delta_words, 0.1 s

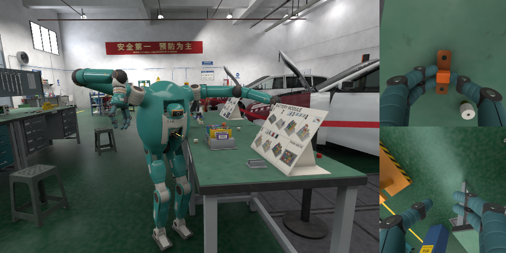R -327 173 941, 3 95 -32, 43 28 86, 31, tips 0 -25 146, 12 24 147, -12 24 147. L 557 351 1373, -2 100 -1, -90 -2 -44, 17, tips 0 18 145, 12 -16 146, -12 -16 146. Base. Camera 378, 0 19 98, 100 3 0

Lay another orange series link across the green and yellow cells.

R right 0 close 1t500500500i500500500m500501500 L up 26 close 15t500488496i500510497m500509498 B500500500
